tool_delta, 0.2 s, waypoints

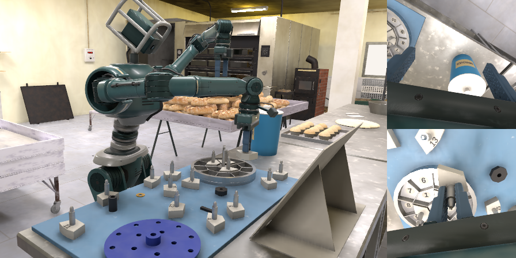R 190 287 1058, 0 100 0, -42 0 -91, 13. L 130 61 1494, 0 100 0, 36 0 93, 110. Base. Camera 436, 1 21 98, 100 -3 0

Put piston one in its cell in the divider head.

R485476499500500539487 L500500500
